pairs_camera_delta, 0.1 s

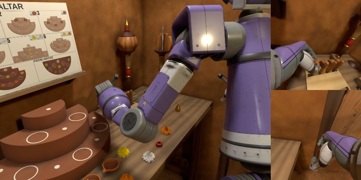R 518 59 1158, -25 74 63, 77 -25 59, 30, tips 16 16 107, 16 78 108, 6 43 74, -10 40 66. L -121 36 1074, 45 36 82, 82 20 -54, 13, tips 15 -27 124, 15 -67 126, 6 -43 74, -10 -40 66. Base. Camera 562, -2 -93 -37

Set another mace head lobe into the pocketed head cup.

R: position x=+0 y=+0 z=+0 grip=+1 thumb thumb_x=-1 thumb_y=+1 thumb_z=+0 index index_x=+0 index_y=+0 index_z=+0 middle middle_x=+0 middle_y=+0 middle_z=+0 ring ring_x=+0 ring_y=+0 ring_z=+0 | L: position x=+3 y=+11 z=+13 rotation rx=+0.0 ry=-0.1 rz=+0.0 grip=-1 thumb thumb_x=+0 thumb_y=-1 thumb_z=+0 index index_x=+0 index_y=+1 index_z=+0 middle middle_x=+0 middle_y=+0 middle_z=-1 ring ring_x=+0 ring_y=+0 ring_z=-1 | base forward=+0 left=+0 turn_left=+0.0
